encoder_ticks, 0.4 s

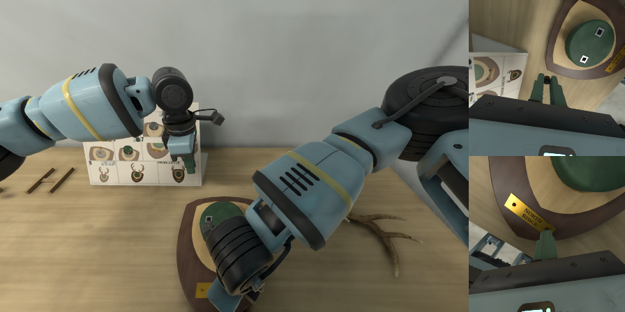R joints 126 5 -113 130 -92 64 68, 252 -7 915, -1 0 -100, 80 -59 -1, 0. L joints 117 30 -87 97 96 -95 -16, 495 118 1041, 0 0 -100, -99 -10 0, 13. Torso joints 448. Base. Head 0 42. Camera 173 0 1369, 74 0 -67, 0 -100 0
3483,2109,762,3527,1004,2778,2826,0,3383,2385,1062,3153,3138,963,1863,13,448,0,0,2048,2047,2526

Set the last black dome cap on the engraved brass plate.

3477,2105,754,3526,991,2776,2832,0,3382,2385,1062,3153,3138,963,1863,0,448,0,0,2048,2048,2526
